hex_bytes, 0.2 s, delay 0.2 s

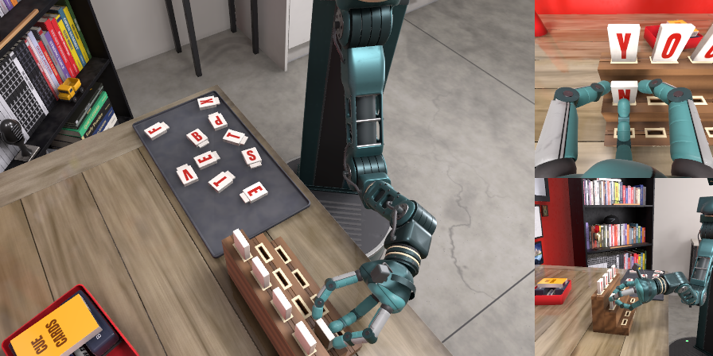R 104 722 229, -77 40 -49, -29 46 84, 32, tips 0 -31 153, 28 16 153, -8 5 146. Base. Camera 1587, -1 79 61, 100 1 0

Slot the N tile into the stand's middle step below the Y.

8087F27DE7766EB7F0A6180077C80C86683580272B87A83D800800800
